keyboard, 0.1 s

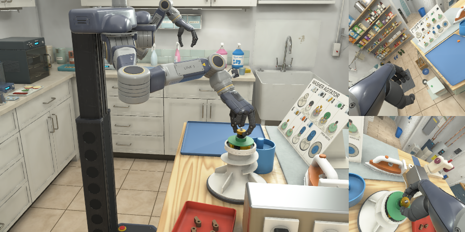R 223 414 1006, 0 100 0, 75 0 -67, 22, tips 16 29 124, 24 67 125, 7 66 125, -10 43 56, -22 42 51. L 68 229 1783, 0 100 0, -99 0 10, 40, tips 15 -19 124, 21 -74 125, 4 -75 125, -12 -75 122, -27 -77 109. Base. Camera 635, 0 34 94, 100 0 0

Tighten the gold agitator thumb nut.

R> e7 x14 thumb -2 -8 2 index 2 4 1 middle 1 4 1 ring 0 -2 0
